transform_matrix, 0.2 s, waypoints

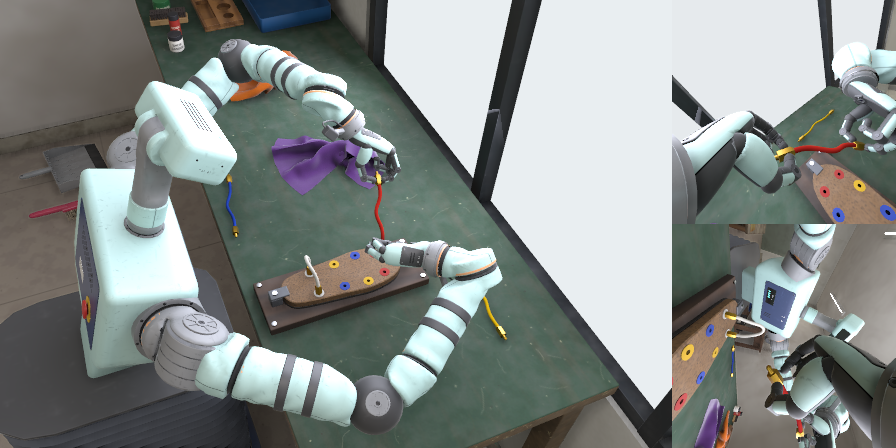R 524 -119 163, -5 90 -44, -94 11 32, 9, tips 15 22 91, 15 50 92, 6 36 57. L 564 -23 220, -11 -41 -91, -96 27 0, 3, tips 16 -27 91, 15 -48 92, 6 -38 52. Base. Camera 149 -820 1084, 25 62 -74, 93 -38 0
right matrix: -0.336 -0.941 -0.050 0.524 -0.429 0.105 0.897 -0.119 -0.838 0.323 -0.439 0.163; gripper: 0.009; thumb: 0.015 0.022 0.091; index: 0.015 0.050 0.092; middle: 0.006 0.036 0.057
left matrix: -0.241 -0.964 -0.115 0.564 -0.874 0.266 -0.407 -0.023 0.422 0.002 -0.906 0.220; gripper: 0.003; thumb: 0.016 -0.027 0.091; index: 0.015 -0.048 0.092; middle: 0.006 -0.038 0.052
base: 0.000 0.000 0.000

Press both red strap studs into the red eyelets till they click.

right matrix: -0.336 -0.941 -0.051 0.523 -0.429 0.105 0.897 -0.119 -0.838 0.323 -0.439 0.163; gripper: 0.012; index: 0.014 0.055 0.092; middle: 0.006 0.036 0.061
left matrix: -0.234 -0.966 -0.112 0.564 -0.876 0.259 -0.407 -0.024 0.422 0.002 -0.907 0.220; gripper: 0.000; thumb: 0.017 -0.040 0.085; index: 0.018 -0.036 0.084
